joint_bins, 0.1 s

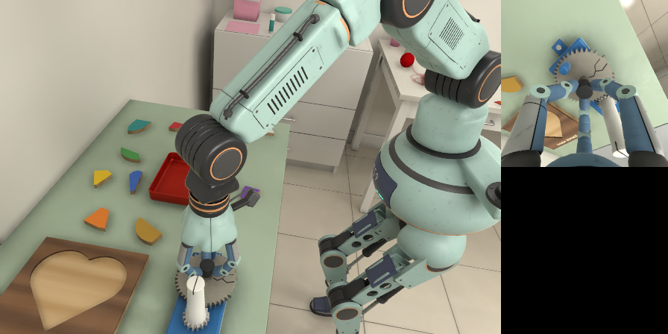R joints -34 48 74 -6 52 -63, 495 342 72, 0 0 -100, -17 99 0, 22, tips 0 -19 146, 16 10 146, -16 9 146. Torso joints 275. Base. Camera 470 730 606, -6 -78 -62, -100 1 9

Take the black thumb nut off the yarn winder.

128 128 129 128 127 86 12 128 128 128 128 128 128 128 128 128 128 128 128 128
